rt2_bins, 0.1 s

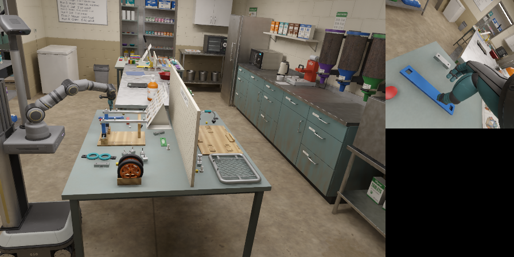R 476 402 82, 1 0 -100, -4 100 0, 43, tips 12 12 105, 18 67 105, 4 67 105. Base. Camera 693 -1763 831, 19 90 -38, 98 -18 8

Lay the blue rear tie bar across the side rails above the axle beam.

0 128 128 127 128 128 128 120 128 128 128 128 128 128 128 128 128 128 128 128
